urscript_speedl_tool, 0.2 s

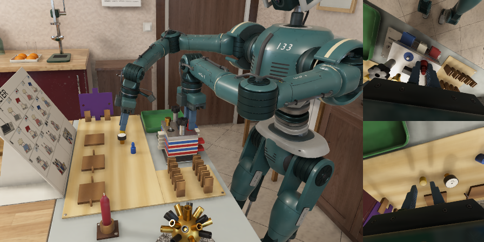R -214 481 1009, -24 97 -6, 24 0 -97, 33. L 38 417 892, -1 100 0, 49 1 -87, 17. Base. Camera 522, 1 41 91, 100 -2 0

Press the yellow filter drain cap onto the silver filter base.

speedl(in_tool([0.015, 0.001, 0.063, 0.00, 0.00, 0.00]), a=5) # right
rq_move(178) # right
speedl(in_tool([0.000, 0.000, -0.015, 0.00, 0.00, 0.00]), a=5) # left
rq_move(255) # left
set_base([0.000, 0.000, 0.00])
